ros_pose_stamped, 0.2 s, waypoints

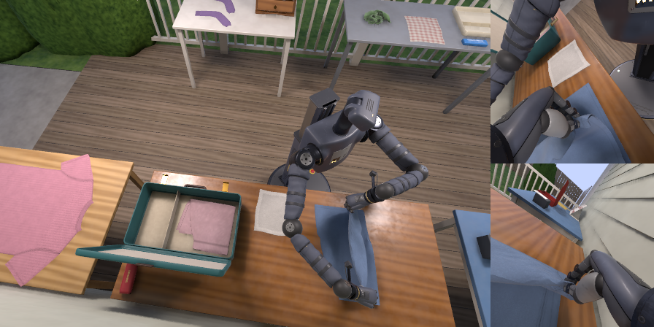R 716 -272 112, 19 25 -95, 66 68 31, 0, tips 17 35 124, 21 50 125, 6 49 127, -12 47 122, -27 49 110. L 357 -82 176, 13 17 -98, 48 85 21, 0, tips 14 -37 125, 22 -51 126, 3 -51 125, -12 -47 122, -27 -49 110. Base. Camera 441 -757 1392, -41 23 -88, 49 87 0
right_pose: {position: {x: 0.7163, y: -0.2716, z: 0.1123}, orientation: {x: 0.367, y: 0.917, z: 0.154, w: 0.041}}
right_gripper: {position: 0.0000}
right_thumb: {thumb_x: 0.0166, thumb_y: 0.0348, thumb_z: 0.1245}
right_index: {index_x: 0.0214, index_y: 0.0495, index_z: 0.1254}
right_middle: {middle_x: 0.0061, middle_y: 0.0494, middle_z: 0.1267}
right_ring: {ring_x: -0.0124, ring_y: 0.0471, ring_z: 0.1220}
right_little: {little_x: -0.0272, little_y: 0.0486, little_z: 0.1095}
left_pose: {position: {x: 0.3575, y: -0.0824, z: 0.1763}, orientation: {x: 0.254, y: 0.962, z: 0.097, w: 0.040}}
left_gripper: {position: 0.0000}
left_thumb: {thumb_x: 0.0143, thumb_y: -0.0371, thumb_z: 0.1248}
left_index: {index_x: 0.0218, index_y: -0.0511, index_z: 0.1259}
left_middle: {middle_x: 0.0029, middle_y: -0.0511, middle_z: 0.1252}
left_ring: {ring_x: -0.0124, ring_y: -0.0466, ring_z: 0.1219}
left_little: {little_x: -0.0272, little_y: -0.0493, little_z: 0.1095}
base: {forward: 0.0000, left: 0.0000, turn_left: 0.000}

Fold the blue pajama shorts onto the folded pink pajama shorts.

right_pose: {position: {x: 0.7082, y: -0.2821, z: 0.1031}, orientation: {x: 0.365, y: 0.916, z: 0.162, w: 0.045}}
right_gripper: {position: 0.0001}
right_thumb: {thumb_x: 0.0198, thumb_y: 0.0720, thumb_z: 0.1055}
right_index: {index_x: 0.0185, index_y: 0.0280, index_z: 0.1147}
right_middle: {middle_x: 0.0055, middle_y: 0.0366, middle_z: 0.1192}
right_little: {little_x: -0.0271, little_y: 0.0486, little_z: 0.1095}
left_pose: {position: {x: 0.3440, y: -0.1007, z: 0.1612}, orientation: {x: 0.254, y: 0.961, z: 0.102, w: 0.040}}
left_thumb: {thumb_x: 0.0203, thumb_y: -0.0748, thumb_z: 0.1050}
left_index: {index_x: 0.0191, index_y: -0.0306, index_z: 0.1158}
left_middle: {middle_x: 0.0049, middle_y: -0.0415, middle_z: 0.1200}
left_ring: {ring_x: -0.0124, ring_y: -0.0473, ring_z: 0.1219}
left_little: {little_x: -0.0271, little_y: -0.0493, little_z: 0.1095}
